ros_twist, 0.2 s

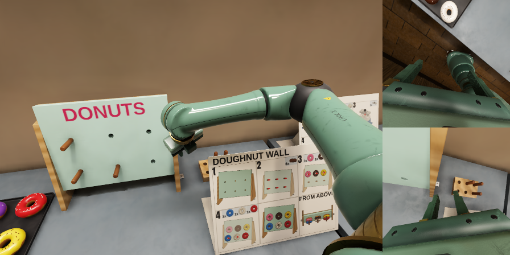R 514 -286 207, 36 -29 -89, -3 -95 30, 34. L 338 310 320, 0 0 -100, 0 -100 0, 110. Base. Head -34 36. Camera 126 -49 628, 67 -45 -59, -56 -83 0

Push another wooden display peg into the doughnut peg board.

right_twist: {linear: {x: -0.037, y: -0.225, z: -0.024}, angular: {x: 0.40, y: 0.54, z: -0.21}}
right_gripper: {position: 0.034}
left_twist: {linear: {x: 0.000, y: 0.000, z: 0.000}, angular: {x: 0.00, y: 0.00, z: 0.00}}
left_gripper: {position: 0.110}
cmd_vel: {linear: {x: 0.000, y: 0.000}, angular: {z: 0.00}}
head: {pan: 0.00, tilt: 0.00}
